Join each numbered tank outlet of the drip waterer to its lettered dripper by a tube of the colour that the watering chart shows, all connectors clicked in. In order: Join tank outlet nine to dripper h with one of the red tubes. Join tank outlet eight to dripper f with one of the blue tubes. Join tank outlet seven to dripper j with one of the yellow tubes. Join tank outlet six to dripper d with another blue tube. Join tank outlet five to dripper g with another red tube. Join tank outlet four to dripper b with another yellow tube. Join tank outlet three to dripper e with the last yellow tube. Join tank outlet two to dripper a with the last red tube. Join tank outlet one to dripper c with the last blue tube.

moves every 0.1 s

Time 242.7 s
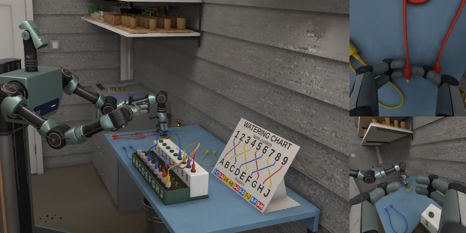C517 R462642743531500595595500469028t500477630i512522631m488522630e373673709 L484720862500600500459500591011t500515629i512487630m488487631e406677863

Lt500502500i500504500m500499500
Li500505500
Lt500500499i500501500m500501500
Lt500494497i500502498m500505498
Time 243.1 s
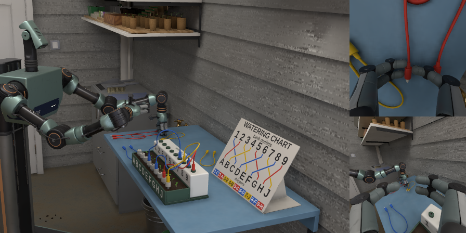C517 R462642743531500595595500469028t500477630i512522631m488522630e373673709 L484720862500600500459500591010t500516629i512491630m488487630e406677863

Lt500488494i500505496m500509496
Lt500486492i500510494m500512494
hold
Lt500488493
hold
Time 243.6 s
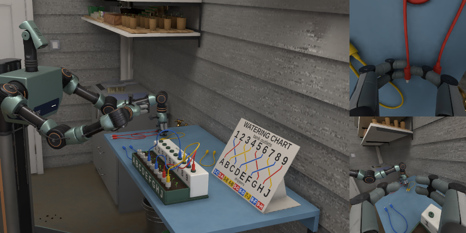C517 R462642743531500595595500469028t500477630i512522631m488522630e373673709 L484721862500600500459500591006t500512628i512491629m488488630e406677863

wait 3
L499496499
L499490499
L500480499
L501472499499498499500
